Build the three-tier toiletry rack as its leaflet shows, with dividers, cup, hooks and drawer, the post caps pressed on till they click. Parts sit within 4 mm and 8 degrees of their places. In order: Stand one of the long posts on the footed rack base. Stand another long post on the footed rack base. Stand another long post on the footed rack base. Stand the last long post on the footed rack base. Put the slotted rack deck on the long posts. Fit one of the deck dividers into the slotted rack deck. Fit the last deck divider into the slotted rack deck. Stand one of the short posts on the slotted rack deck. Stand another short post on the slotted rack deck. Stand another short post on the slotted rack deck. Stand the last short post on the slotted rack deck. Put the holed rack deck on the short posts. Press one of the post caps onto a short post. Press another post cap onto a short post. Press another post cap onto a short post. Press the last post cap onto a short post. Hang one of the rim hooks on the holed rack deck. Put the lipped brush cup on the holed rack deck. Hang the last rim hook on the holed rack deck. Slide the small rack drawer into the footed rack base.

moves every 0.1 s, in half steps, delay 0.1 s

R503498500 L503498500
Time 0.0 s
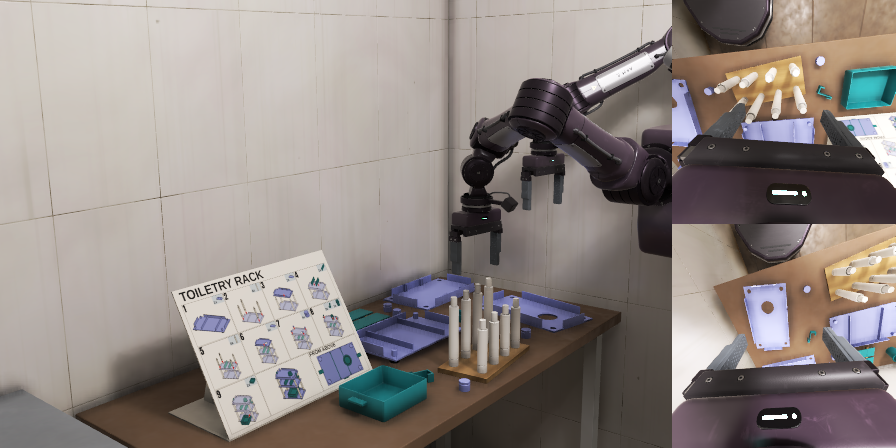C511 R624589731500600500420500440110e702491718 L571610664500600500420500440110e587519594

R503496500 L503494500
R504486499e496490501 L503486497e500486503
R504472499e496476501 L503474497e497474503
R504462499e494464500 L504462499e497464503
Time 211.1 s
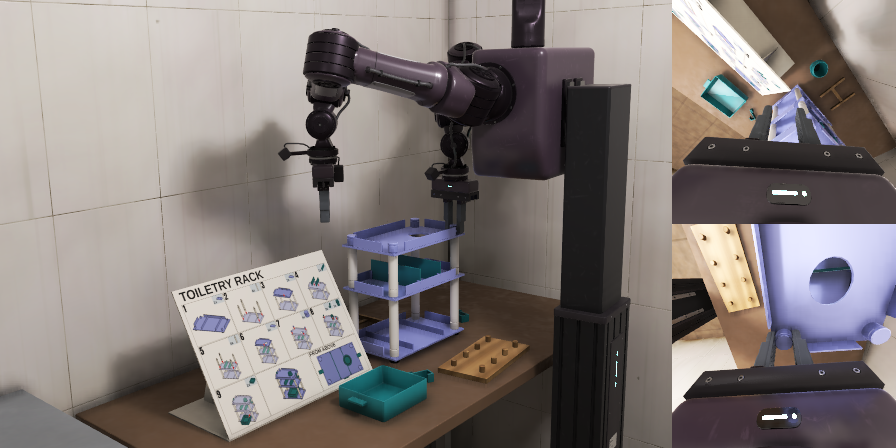C511 R568602722500600500426500568023e585499784 L488585683501600500501500600034e495495613

hold
hold
hold
hold
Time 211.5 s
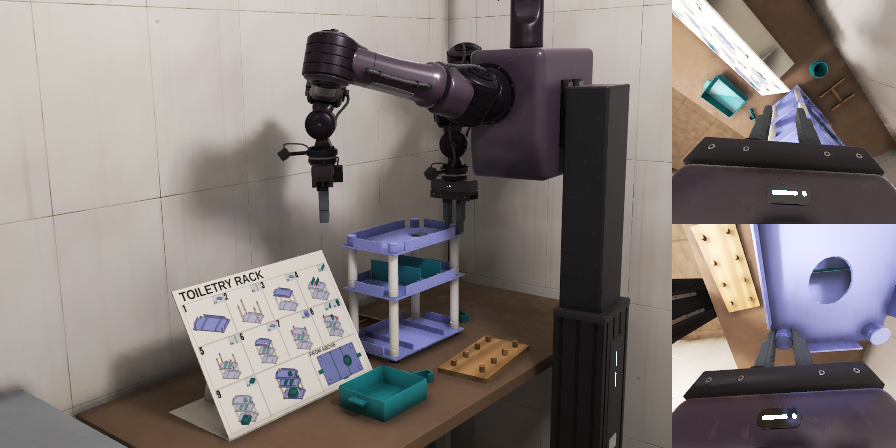C511 R567602722500600500426500568023e585499784 L488585683501600500501500600034e495495613

hold
R503500500500500500511
hold
hold
hold
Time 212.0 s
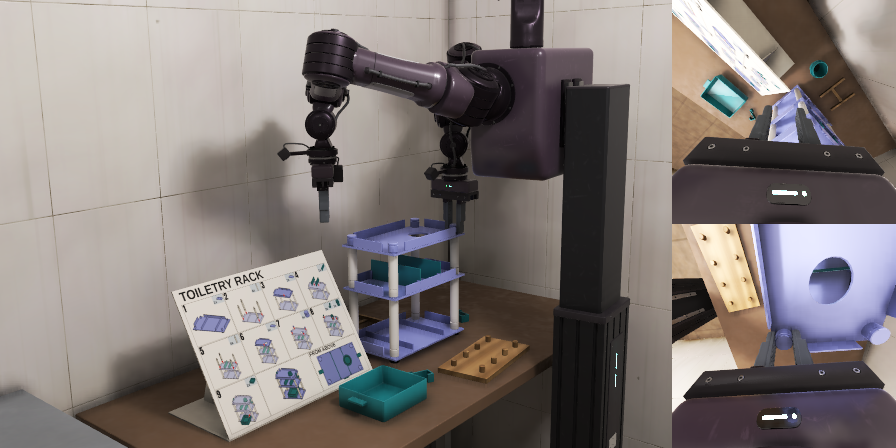C511 R567602722500600500426500568023e585499784 L488585683501600500501500600034e495495613

hold
hold
R504488502
R504470502
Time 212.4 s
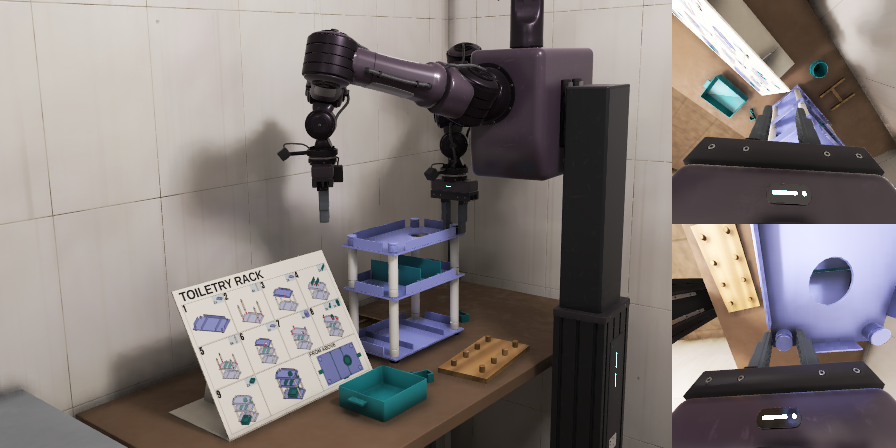C511 R567602722500600500426500568034e585498784 L487585683501600500501500600034e495495613

R505460509500506500500
R505464527496512498500
R507478553495520497494
R511494579492530494500
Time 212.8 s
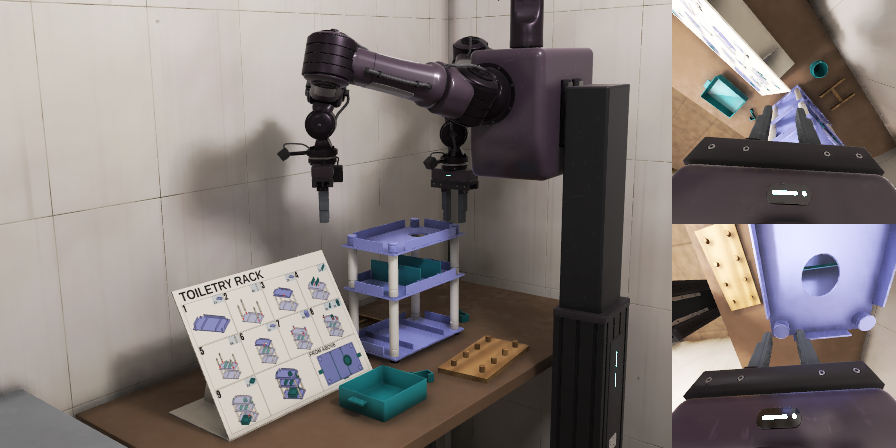C511 R568594726501600498431502573034e595494790 L487585683501600500501500600034e495495613

R513512593489542491500
R514526594489552488500
R513538584488558484500e572530527
R510548566488562481500
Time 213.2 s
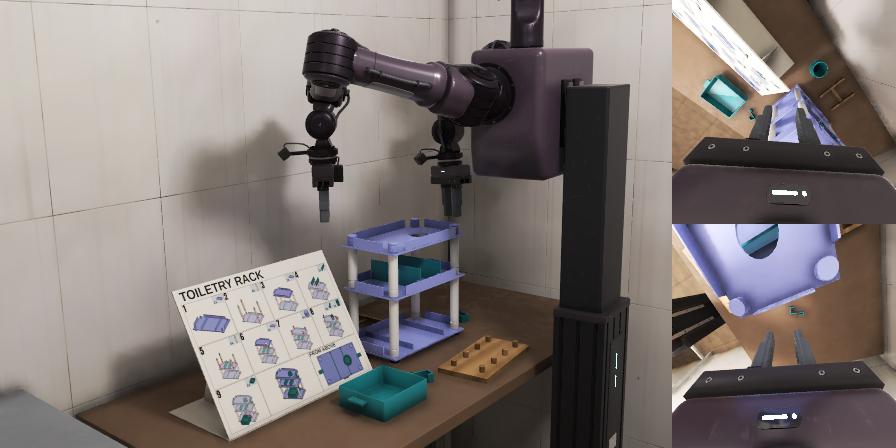C511 R570598746507599488461513591028e617500800 L488584684501600500501500600034e495495613

R508558549490562480500
R508564536493562477500
R507566526493562474500
R506570519493562474500
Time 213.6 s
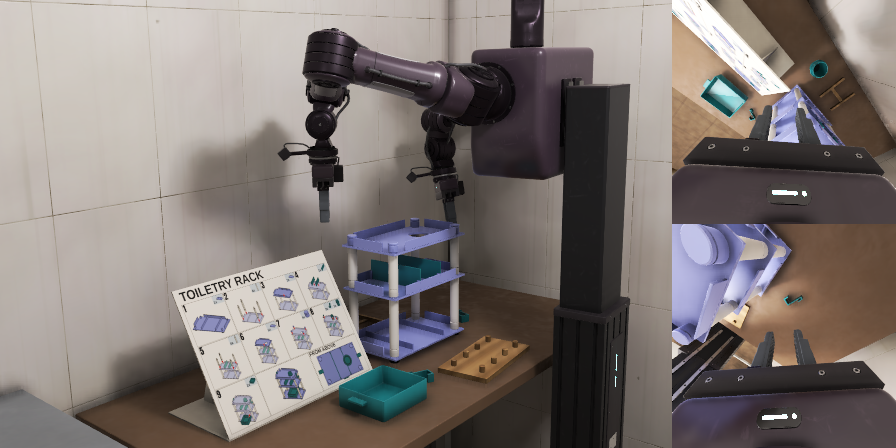C511 R572611756515596475511523597028e619510802 L488585683501600500501500600034e495495613

R506574516496562471500
R505578512496560469500
R504586507496556469500e458556486
R504594504499552469500
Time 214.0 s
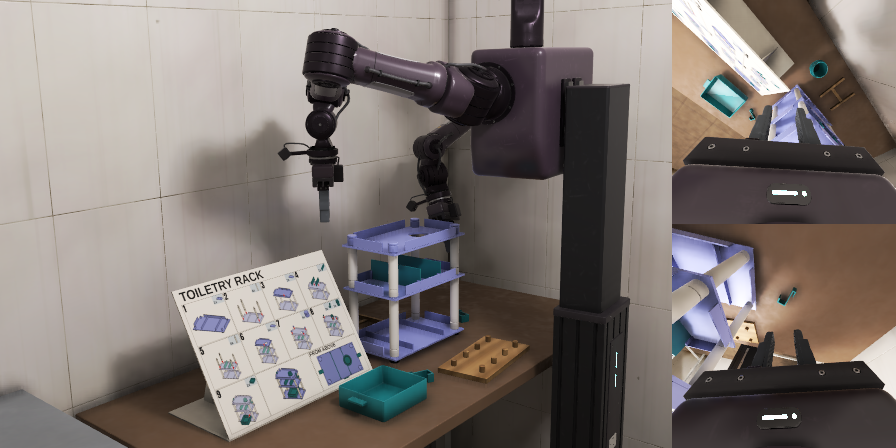C511 R572629760523590462559519579028e613522800 L488584683501600500501500600034e495495613

R504596502499544472500
R504596499500536476500
R503582500501526483500
R503558500501516489500
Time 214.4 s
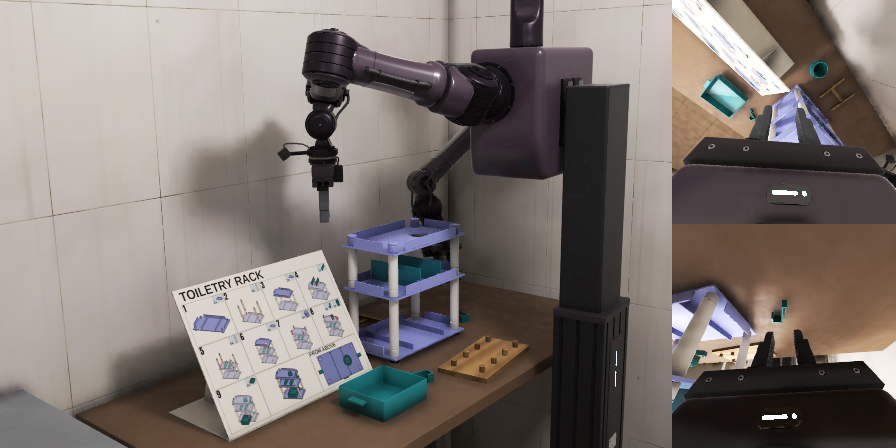C511 R573650760528584453583504556028e604538794 L488585683501600500501500600034e495495613

R503534500502508493500
R501514499501504499500
hold
R503498500
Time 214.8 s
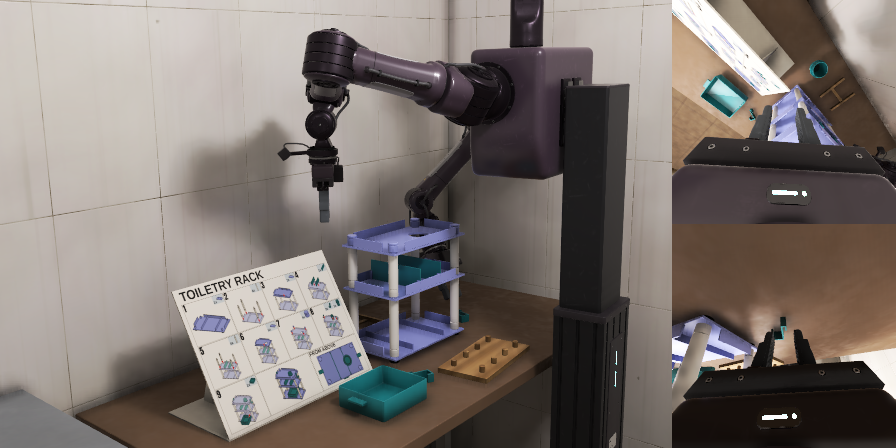C511 R573657760528583452586500550028e602541792 L488585683501600500501500600034e495495613

hold
hold
hold
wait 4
R506512489e499514499 Le500508503
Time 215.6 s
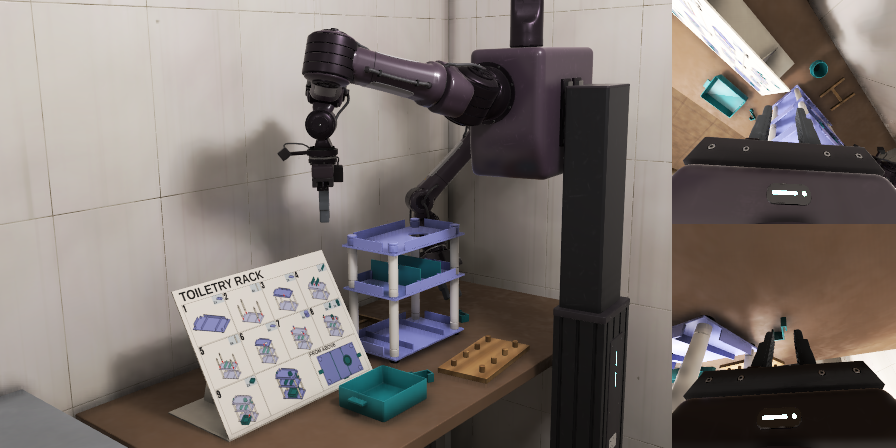C511 R573657760528583452586500551028e603541792 L488585683501600500501500600034e495495613

R512526481
R515530478
R512528481
R511528482
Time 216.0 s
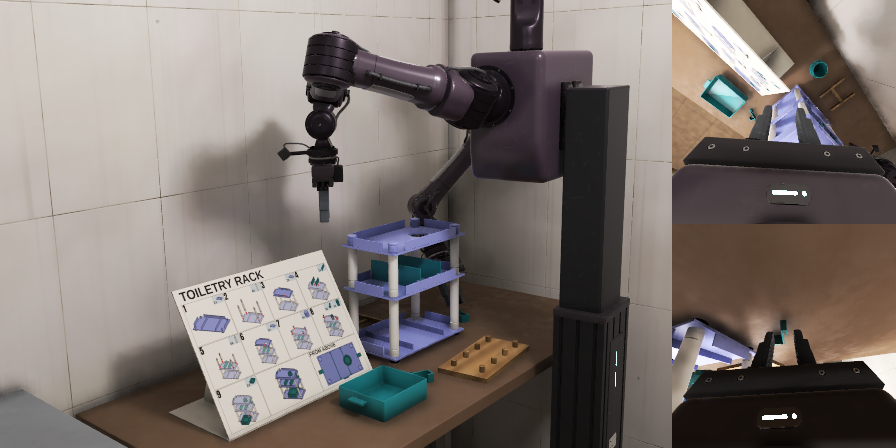C511 R575662757528583452586500551028e603546790 L488584683501600500501500600034e495496612

R511524485
R508514491
hold
hold
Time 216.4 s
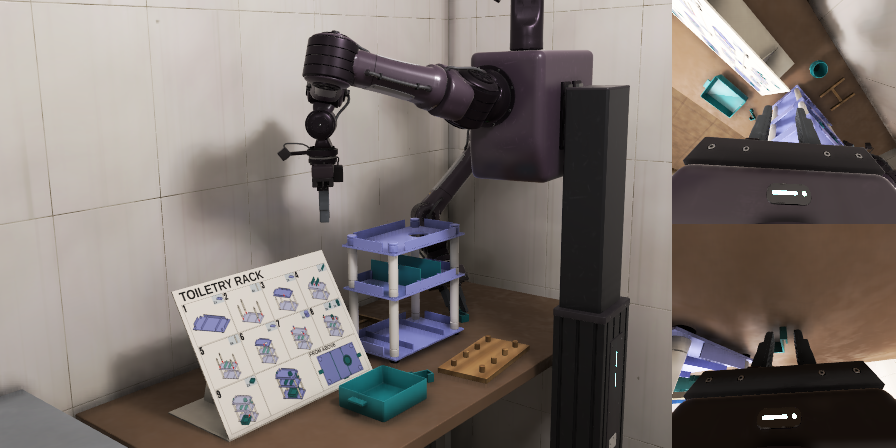C511 R576667754528583452586500551028e603548789 L488585683501600500501500600034e495496612

R501498501500500500472
hold
hold
hold
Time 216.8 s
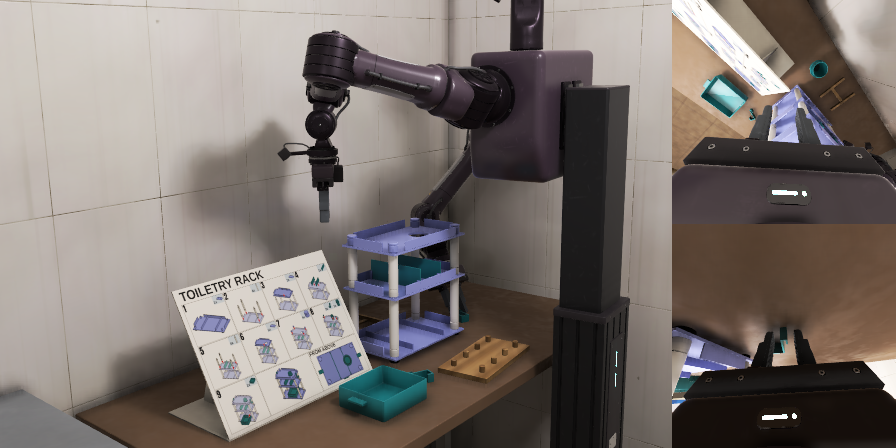C511 R576667754528583452586500551013e602548789 L488585683501600500501500600034e495496612

hold
hold
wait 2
R501474499503504497500
R501448499503512492500
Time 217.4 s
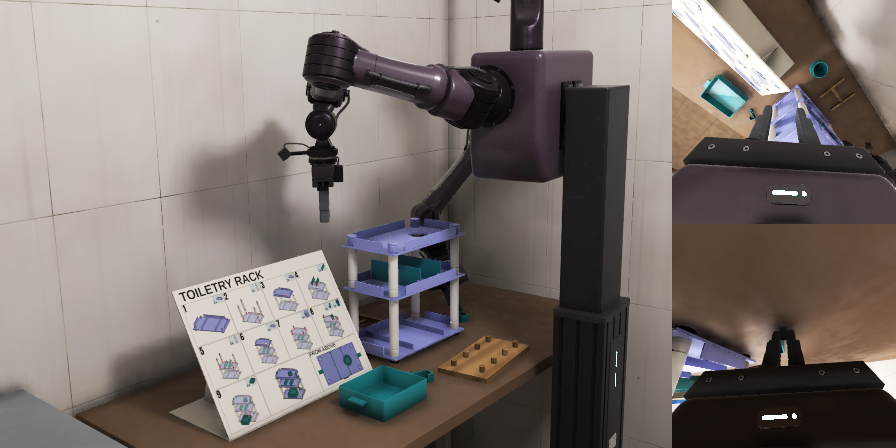C511 R576666754529583452586499550008e602548789 L488585683501600500501500600034e495496612

R504424499507528478500
R504408496512542465500
R502410496515550460500
R500422494517552456500
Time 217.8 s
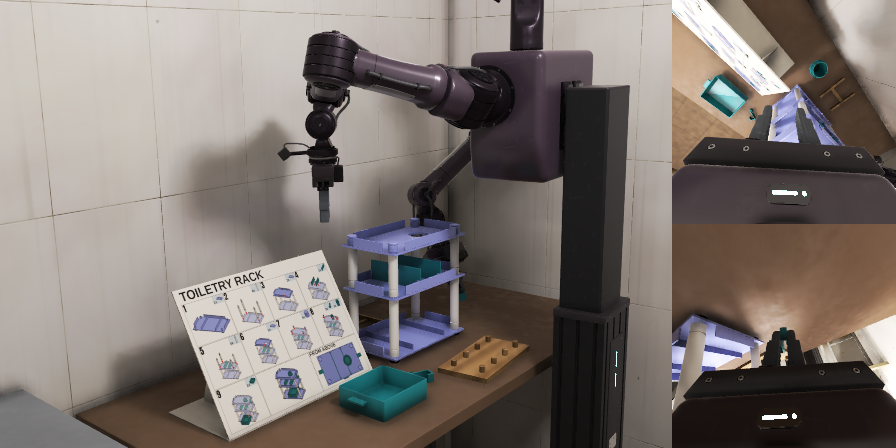C511 R576646754532581450594475521008e609540795 L488585683501600500501500600034e495496612

R499434493518552454500e487474503
R500442494521550454500e477462501
R499446493521550454500e467456499
R499448493522550456500e472462498
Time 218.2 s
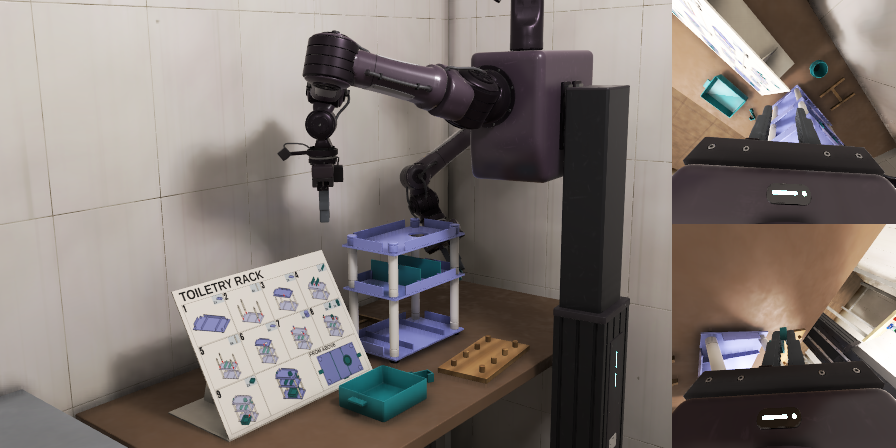C511 R576633753540576448580444479008e605532796 L488585683501600500501500600034e495496612

R499452493524550455500e475468496
R499454493524548455500e471470494
R498454491525546453500e467466490
R495454491528548453500e469466490
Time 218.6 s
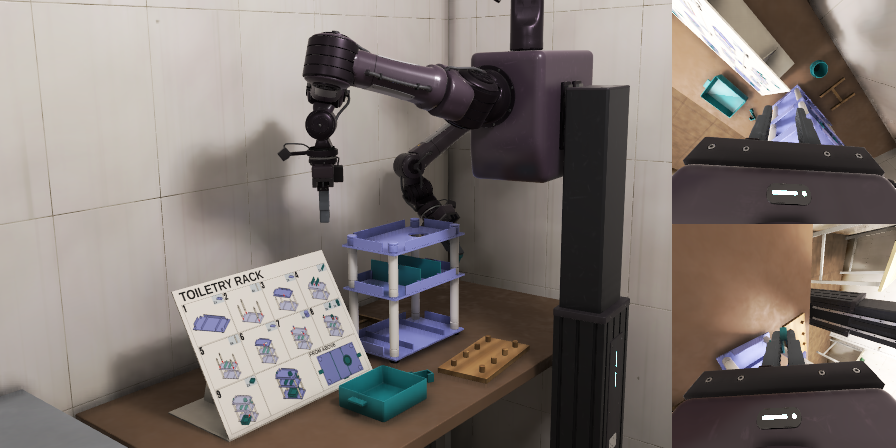C511 R575622751546571447543430443008e600524796 L488585683501600500501500600034e495496612

R495454491528546453500e471466486
R496454490528544453500e465464485
R494452487531544454500e467464487
R491450484531544454500e468462483
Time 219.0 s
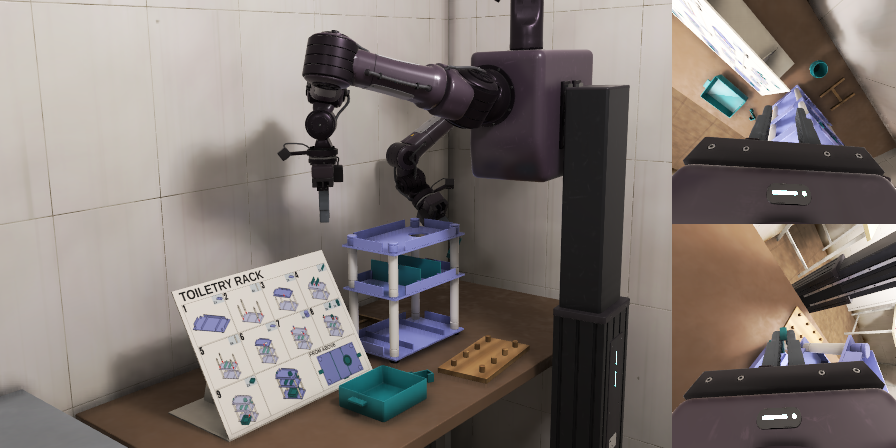C511 R573612749552566446494439421008e595516793 L488585683501600500501500600034e495496612

R487448482531542454500e466466480
R483446481533540452500e459464472
R477438475534540451500e457456466
R472432469534538454500e458454462
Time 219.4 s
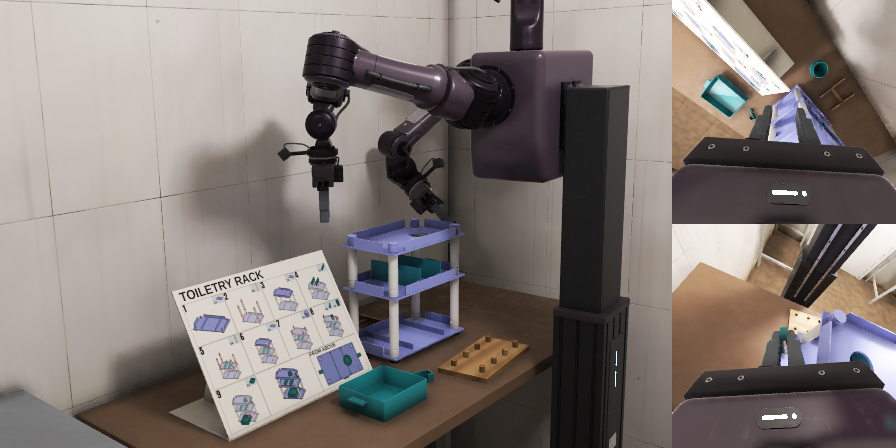C511 R568600744557560444450471418008e588507788 L488585683501600500501500600034e495496612

R470444463528530462500e460470464
R468462464521524473500e461480459
R479492473514514482500e466498468
R490516485506508492500e476516479
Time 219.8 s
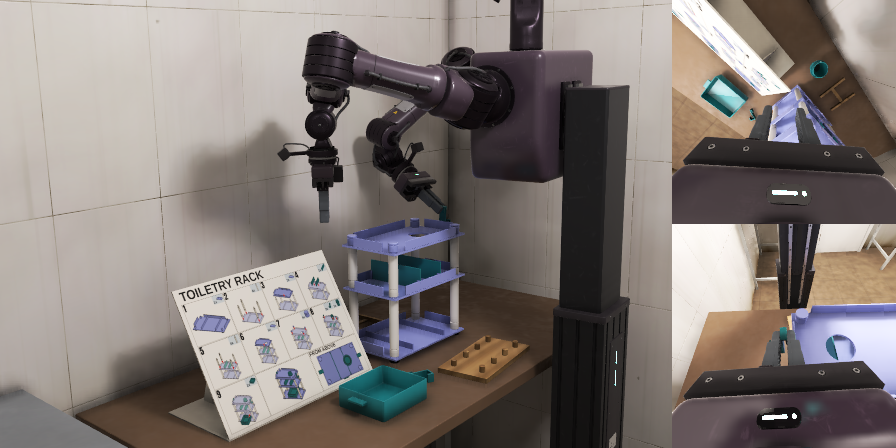C511 R561592737561557444433499426008e581502781 L488585683501600500501500600034e495496612

R498518494502504496500
hold
hold
hold
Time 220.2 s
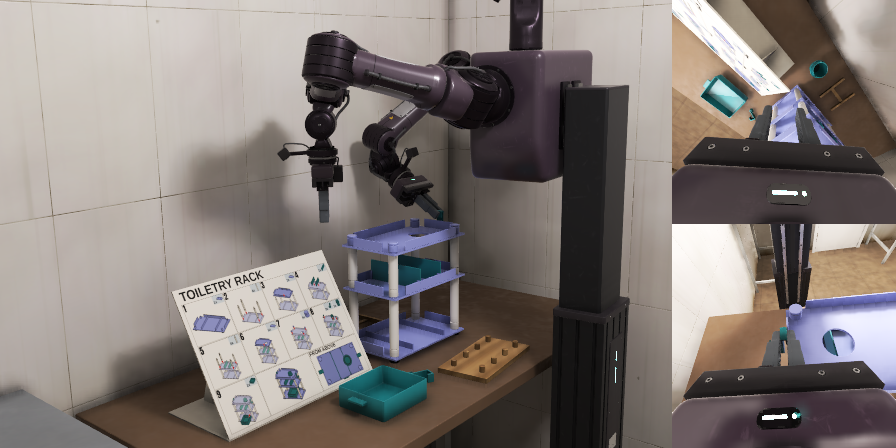C511 R560594737561556444432501427008e579504780 L488585683501600500501500600034e495496612

hold
hold
R504500499
hold
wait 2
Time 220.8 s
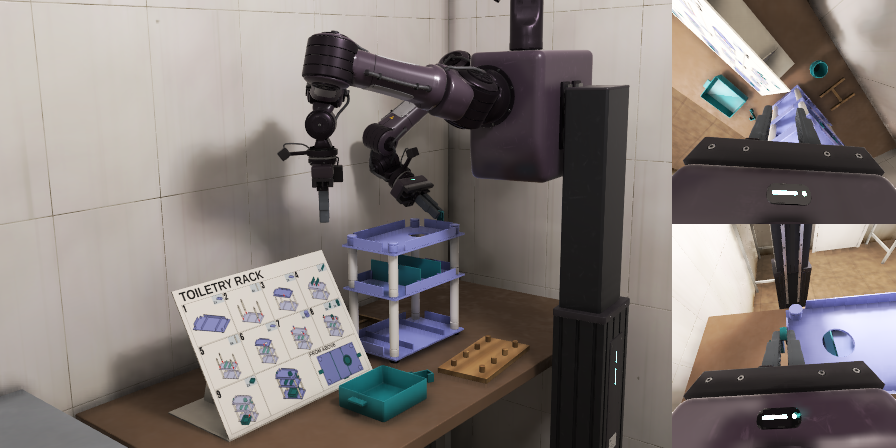C511 R560594736561556444432500427008e579504781 L488585683501600500501500600034e495496612

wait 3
R506498500
hold
hold
R504500499
hold
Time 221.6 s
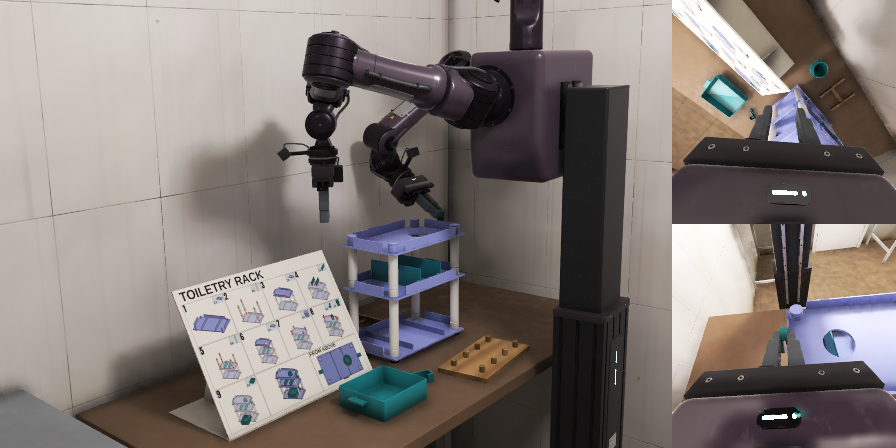C511 R561594736561556444432500427008e579504781 L488585683501600500501500600034e495496612

hold
R503500500499500501500
R500500497
R499500496
R499500493
R500500494
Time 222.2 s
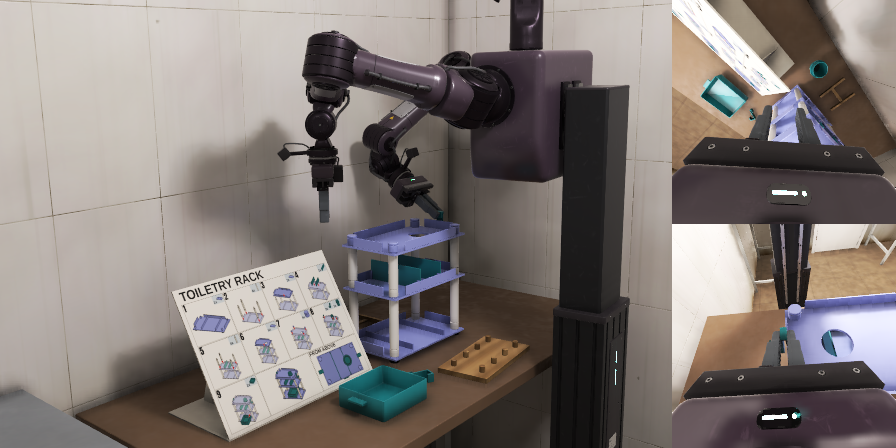C511 R560594736561556443432500427008e579505780 L488585683501600500501500600034e495496612

R502504496501500501500
R501508499
R503508500
R503508500
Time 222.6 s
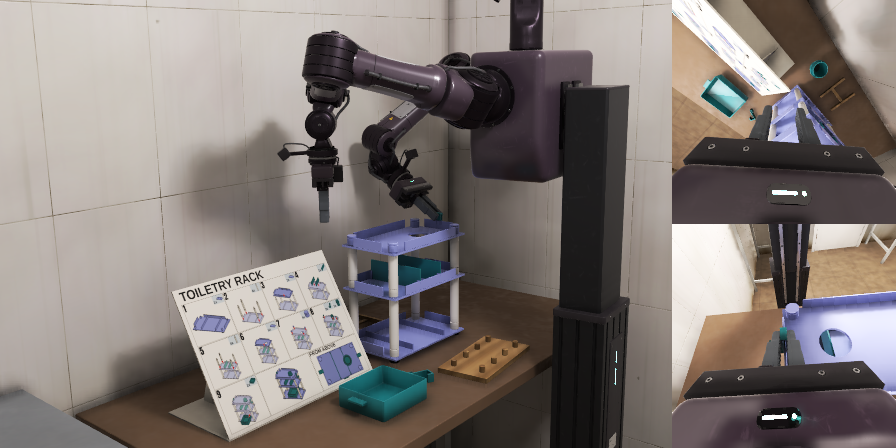C511 R559596735560556444432500427008e578506780 L488585683501600500501500600034e495496612

R504508499
R504510499
R504510499
R506510500
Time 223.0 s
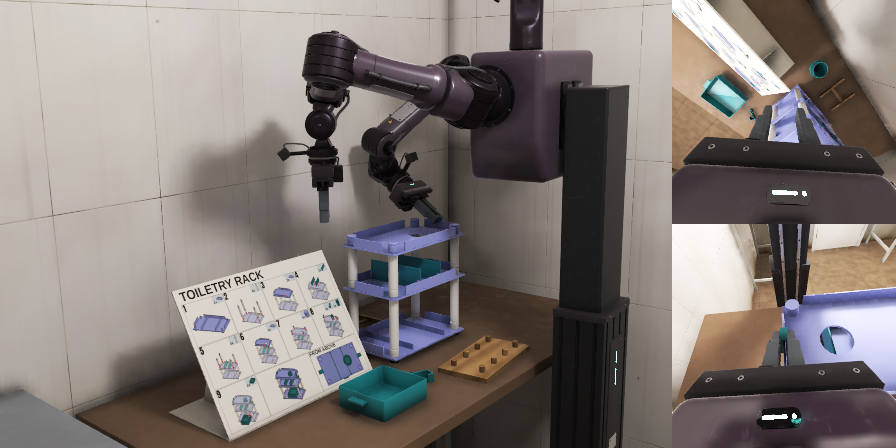C511 R559598735560556444432500427008e578508780 L488585683501600500501500600034e495496612

R503508500
R503508500
hold
R503498500
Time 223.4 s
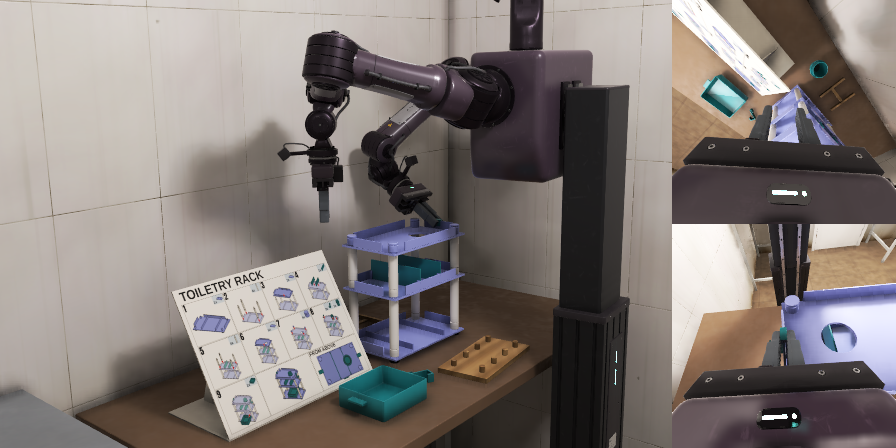C511 R559599735560556443432500427008e577509779 L488585683501600500501500600034e495496612

hold
R504500499
hold
hold
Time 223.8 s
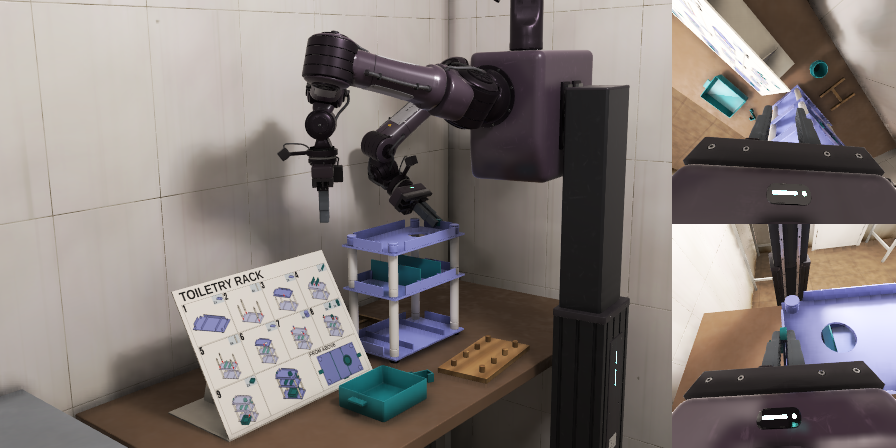C511 R559599735560556444432500427008e577509779 L488585683501600500501500600034e495496612

hold
R506500500500500500513
hold
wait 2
R503498500
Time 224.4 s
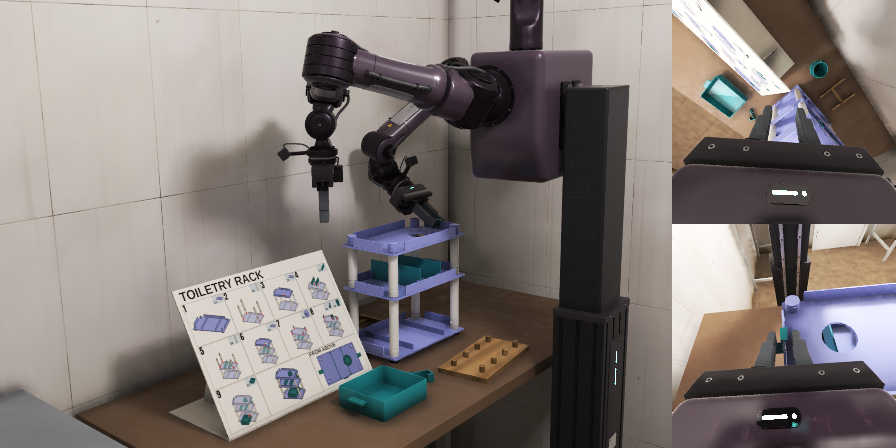C511 R559600735560556444432500427021e577509779 L487585683501600500501500600034e495496612

R495490507 L501506513
R483480517 L495518531500500500540
R479464527501494510500 L487530552500498500540
R478450530500488524500 L482540570500496500540
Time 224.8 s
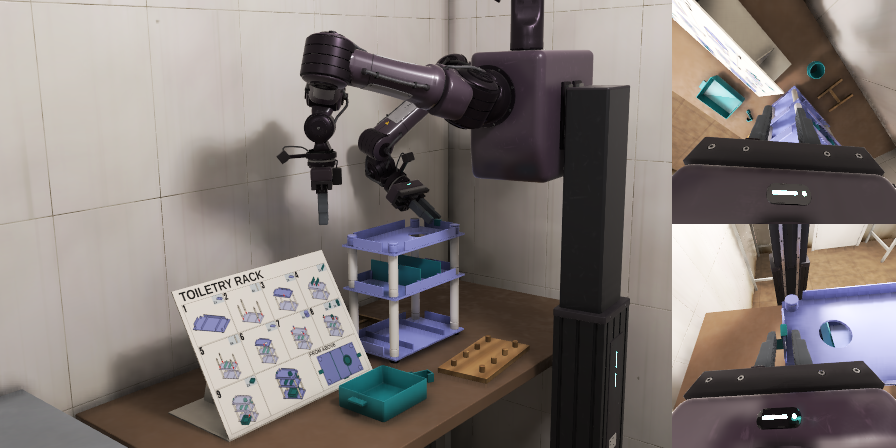C511 R556595739560558445433498426021e576504777 L486589690501600500500500600035e493496620

R484448536502480538500 L481546578501496501540
R491452541506472548500 L483550580501494501529
R496458541508468551500 L486558571501494501500
R498468540508464551500e560440519 L488570559501494501500e494532583
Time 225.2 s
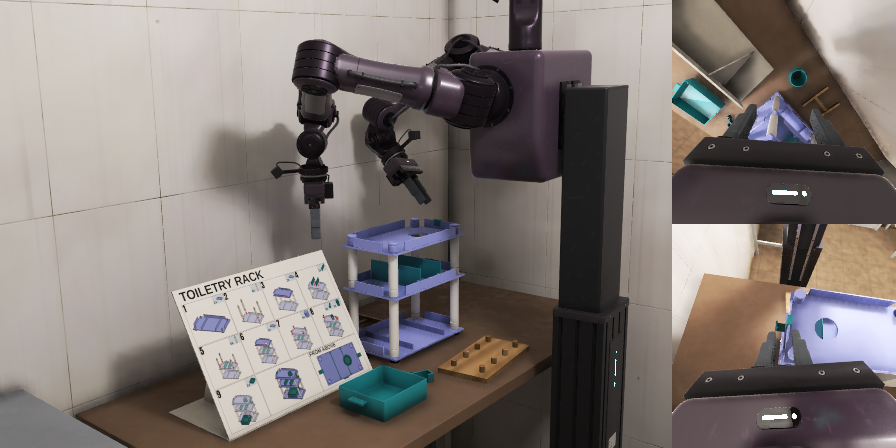C511 R552585748546578458453481414021e588490784 L481601707501600500496500600078e489500639

R496474541511462549500 L489582539500492503500
R498478542514460546500 L493590522501492501500
R499478544517458544500e559472515 L497594508501494501500
R500476548520458541500e560480516 L499596501501494501500
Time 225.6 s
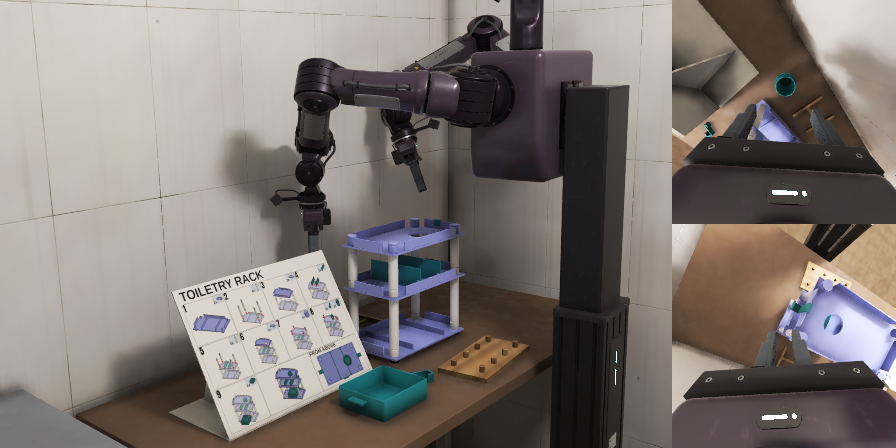C511 R551580756527593475485479403021e599481786 L479618713501600500491500600078e489507649

R501474555522460537500e560478513 L501592499501494501500
R502470562522460534500e561488515 L501586499501496501500
R504472555518468524500e553498514 L501568499
R505478541512482513500 L501546499
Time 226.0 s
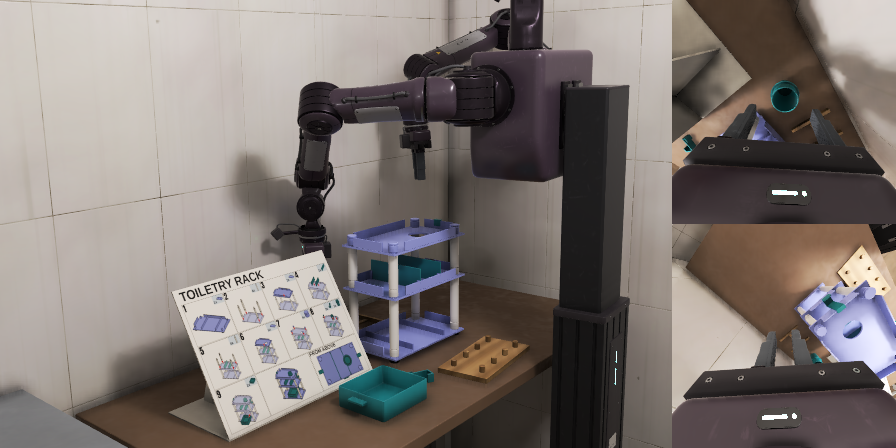C511 R551574770503600497522497402021e617477791 L479640713500600500488500599078e490522656

R503486521507492507500 L500524497
hold
hold
L501498499
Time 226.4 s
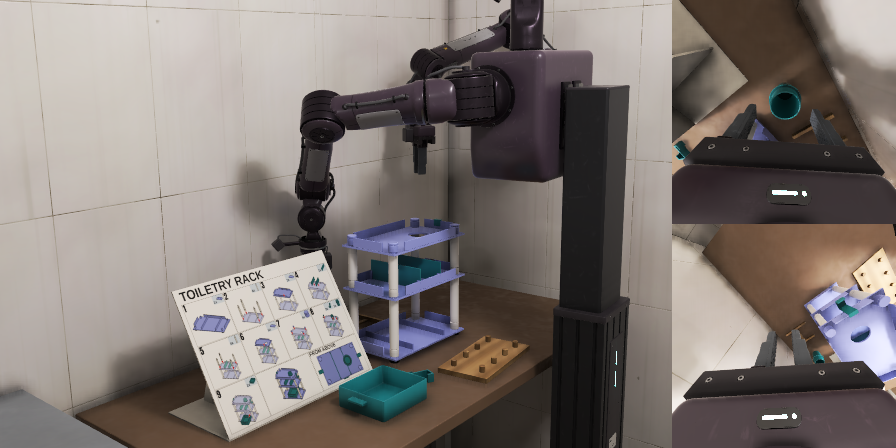C511 R551572773499600500525500403021e620477791 L479643713500600500488500599078e490524657

L501498499500498500500
hold
hold
hold
hold
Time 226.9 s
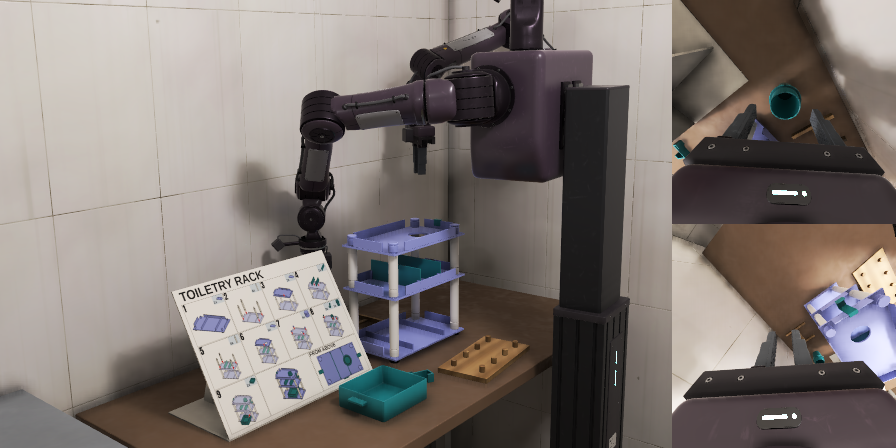C511 R551572773499600500525500403021e620477791 L479643713500600500487500599078e490524657

R500498497
hold
hold
R501500499 L503514500
L503530503
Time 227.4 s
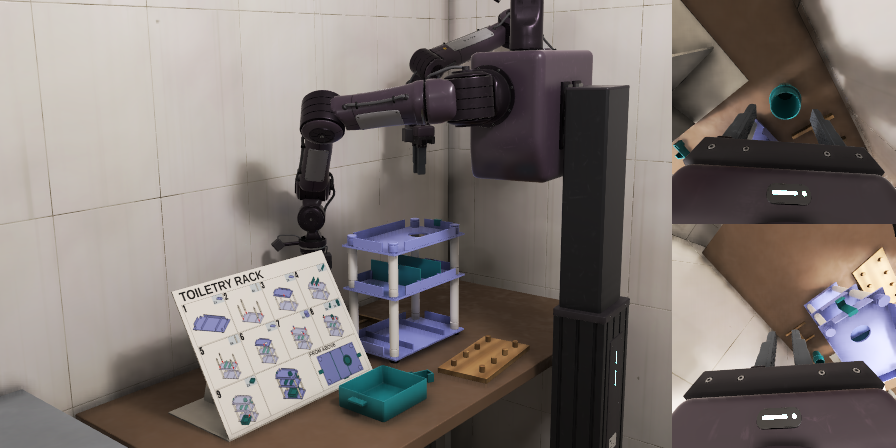C511 R551572773500600500525500403021e620477791 L479643713500600500487500599078e490525657

L503536500e509538513
L501534499e509538508
L501534499
L501528499
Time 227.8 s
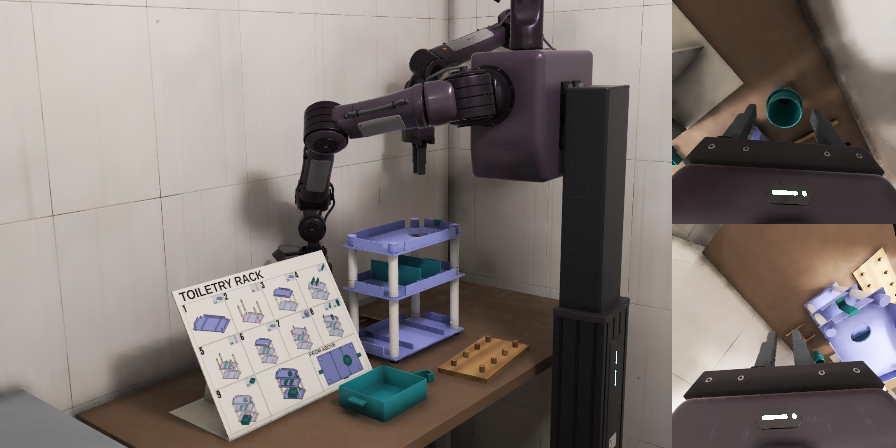C511 R551572773500600500525500403021e620477791 L479652714500600500487500599078e492532659

L503514497
L501502499
hold
L501498499500502500460
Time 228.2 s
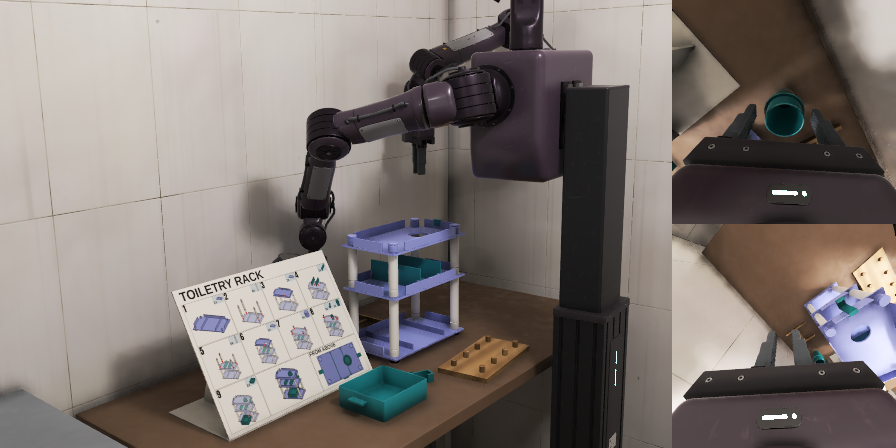C511 R551572773500600500525500403021e620477791 L479655714500600500487500599078e493534660

L501498499500502500460
L501498499501500501460
hold
hold
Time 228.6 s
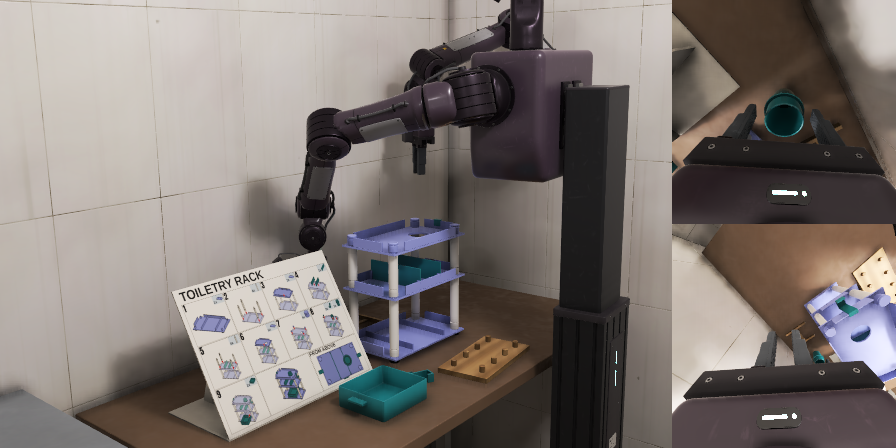C511 R551572773500600500525500403021e620477791 L479655714500600500488500599078e493533660

L501498499500500500460
L501498499500500500460
L503498497500500500490
L503498497500500500490
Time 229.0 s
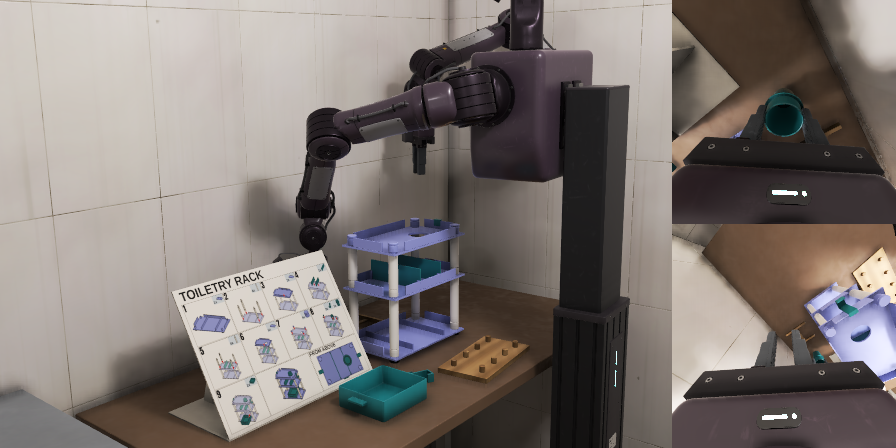C511 R551572773500600500525500403021e620477791 L479655714500600501488499599049e492533660

L501498499500500500490
hold
hold
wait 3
L501476499
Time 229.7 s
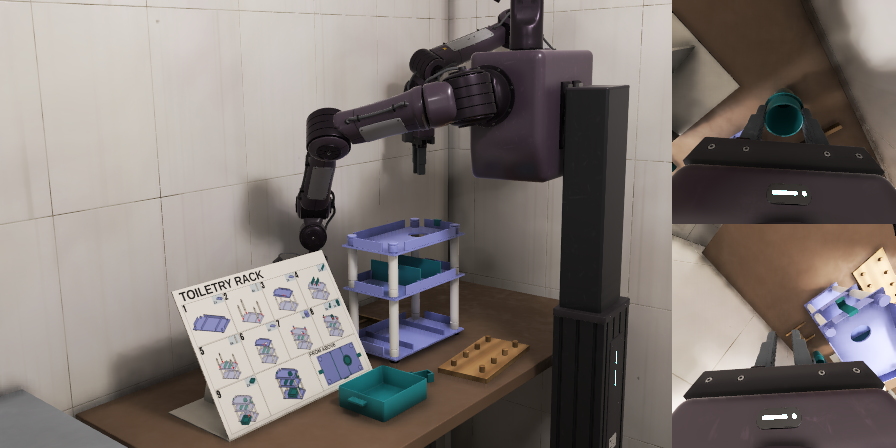C511 R551572773500600500525500403021e620477791 L479655714500600500488500599049e493533660

L503450497
L503424497500504500500
L506408495500506500500
L510400494499508499500
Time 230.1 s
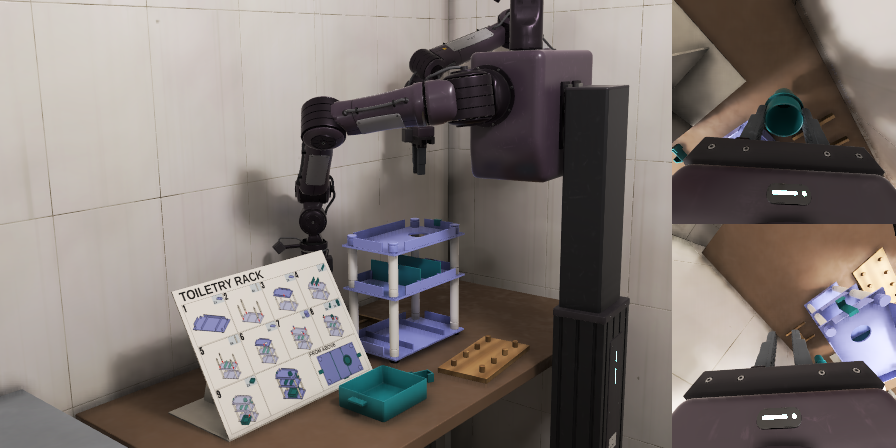C511 R551572773500600500525500403021e620477791 L480639713499600501490499600049e489524654

L513398494499510499500e491436481
L516396494499514501500
L520396493499516501500
L523398490499516499500
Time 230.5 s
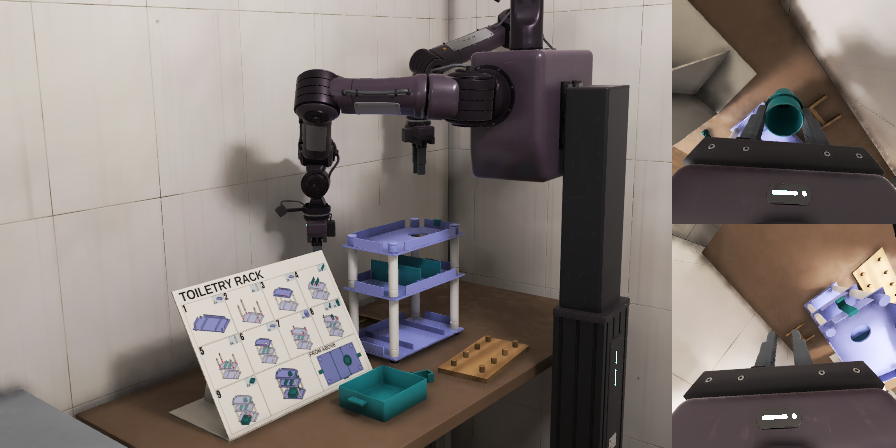C511 R551572773500600500525500403021e620477791 L483617712499600501500499600049e488510647

L523398490499518499500
L525400489499518499500
L528400489499518499500e510448481
L530400489499516499500e512448484
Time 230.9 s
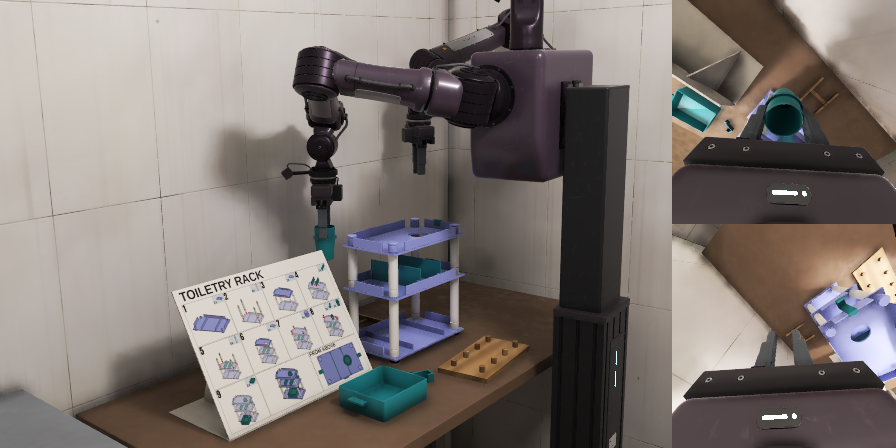C511 R551572773500600500525500403021e620477791 L488594710500600500514500599049e489499640

L533400489500514500500e519436486
L533404489500512500500e526426487
L533412486499510499500e528432489
L532436488499508499500e525448492
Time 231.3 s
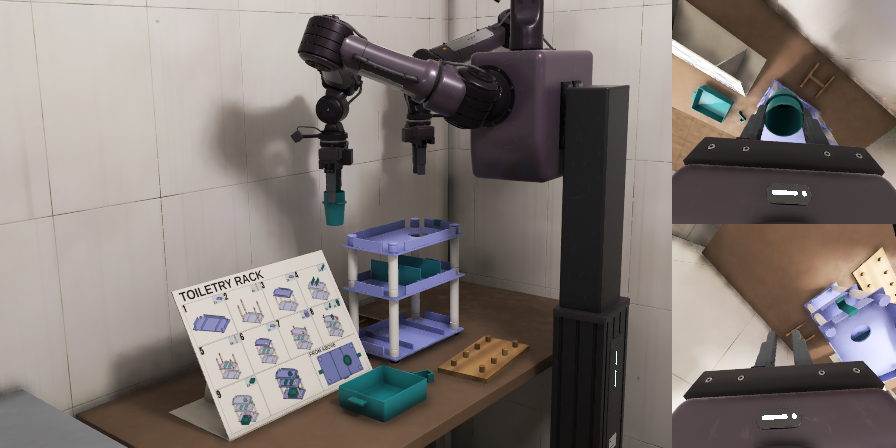C511 R551572773500600500525500403021e620477791 L495573707500600500523500597049e495484635

L529464490e519464497
L519498494500502500500e508486503
L507520496500502500500
L503518497
